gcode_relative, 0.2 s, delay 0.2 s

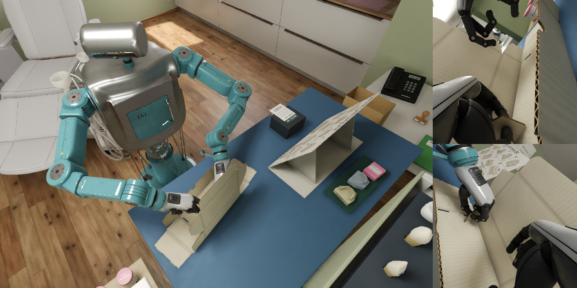R 639 -100 89, 13 14 -98, 56 81 19, 38, tips 16 10 114, 15 83 115, 6 43 75. L 636 65 24, 43 6 -90, -72 62 -31, 0, tips 13 -32 109, 20 -46 106, 7 -46 61. Base. Camera 1011 -197 898, -54 33 -77, 58 81 -6

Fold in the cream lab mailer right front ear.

T1 G91 G1 X-2.3 Y-8.6 Z4.8 A3.0 B2.7 C-5.7 S38.6
